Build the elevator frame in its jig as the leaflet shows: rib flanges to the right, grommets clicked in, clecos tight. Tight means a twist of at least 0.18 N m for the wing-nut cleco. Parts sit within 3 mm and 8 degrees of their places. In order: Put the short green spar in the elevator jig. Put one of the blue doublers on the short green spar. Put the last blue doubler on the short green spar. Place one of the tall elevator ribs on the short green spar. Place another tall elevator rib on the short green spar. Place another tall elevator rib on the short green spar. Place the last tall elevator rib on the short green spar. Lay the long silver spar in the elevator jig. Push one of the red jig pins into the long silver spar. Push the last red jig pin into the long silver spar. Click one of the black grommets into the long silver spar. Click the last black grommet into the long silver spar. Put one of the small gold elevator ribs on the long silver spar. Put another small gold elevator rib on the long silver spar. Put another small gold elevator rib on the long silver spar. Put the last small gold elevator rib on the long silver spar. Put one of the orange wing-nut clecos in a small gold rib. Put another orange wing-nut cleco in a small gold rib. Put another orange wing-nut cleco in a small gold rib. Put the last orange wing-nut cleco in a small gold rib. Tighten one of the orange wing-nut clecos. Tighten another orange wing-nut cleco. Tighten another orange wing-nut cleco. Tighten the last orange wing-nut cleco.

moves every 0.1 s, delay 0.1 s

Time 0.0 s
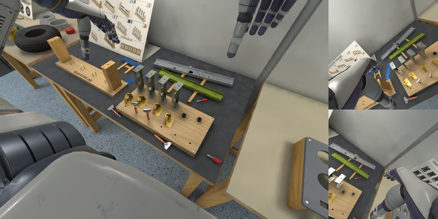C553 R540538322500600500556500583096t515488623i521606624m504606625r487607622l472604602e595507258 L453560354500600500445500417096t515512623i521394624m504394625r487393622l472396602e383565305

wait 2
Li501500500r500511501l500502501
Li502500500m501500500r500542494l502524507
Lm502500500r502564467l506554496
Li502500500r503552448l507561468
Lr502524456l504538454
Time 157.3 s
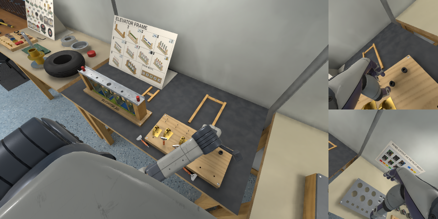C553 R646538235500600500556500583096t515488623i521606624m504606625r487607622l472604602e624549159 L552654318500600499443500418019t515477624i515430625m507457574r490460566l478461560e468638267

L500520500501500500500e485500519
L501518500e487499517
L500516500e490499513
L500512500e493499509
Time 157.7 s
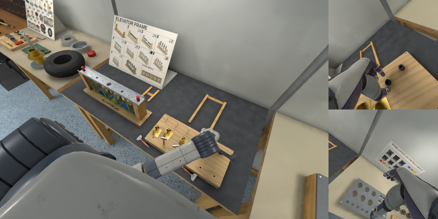C553 R646538235500600500556500583096t515488623i521606624m504606625r487607622l472604602e624549159 L552662318500600500444500417019t515477624i515430625m507457574r490460566l478461560e462638274

L500506500e497499504
Le499500501
hold
Lt500495500i500504500
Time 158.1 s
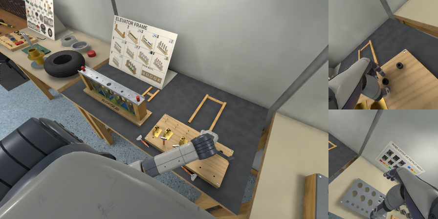C553 R646538235500600500556500583096t515488623i521606624m504606625r487607622l472604602e624549159 L552665318500600500444500417019t515477624i515430625m507457574r490460566l478461560e460638276

hold
Li500504500
Lt500496500i500504500
Lt500496500i500504500
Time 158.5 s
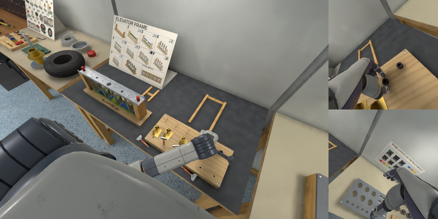C553 R646538235500600500556500583096t515488623i521606624m504606625r487607622l472604602e624549159 L552665318500600500443500417012t515472624i515433625m507457574r490460566l478461560e460638276

Li500504500
Lt500496500i500505500
Lt500496500i500505500
Lt500501500i500501500
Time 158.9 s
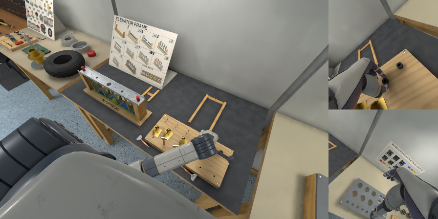C553 R646538235500600500556500583096t515488623i521606624m504606625r487607622l472604602e624549159 L552665318500600500443500417006t515468624i515438626m507457574r490460566l478461560e460638276

Lt500495498i501506498m500500499r500500499l500500499
Lt501489496i502512496m500500497r500500497l501500497
Lt501484495i502514495
Lm500500497r500500497
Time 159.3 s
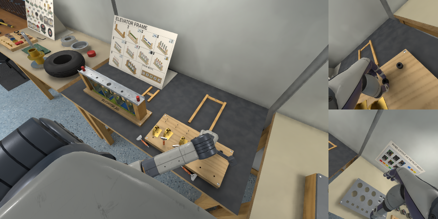C553 R646538235500600500556500583096t515488623i521606624m504606625r487607622l472604602e624549159 L552665318500600500443500417004t515468624i516440625m507456572r490460564l479461558e460638276

Li502514495m500500497r500500497l501500498
Lm500500497l501500498
Lm500500497r500500497l500500498
Lt502485495m500500497r500500497l500500498
L499498501
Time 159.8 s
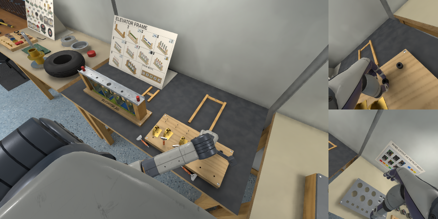C553 R646538235500600500556500583096t515488623i521606624m504606625r487607622l472604602e624549159 L552665318500600500443500417004t515467624i516440625m507456568r490460561l479461555e460638276

L496490503m500500497r500499497l500499498e496498513
L491481507e490495527
L480477515500499500500m500500497l500499498e481492537
L469475523e475491532
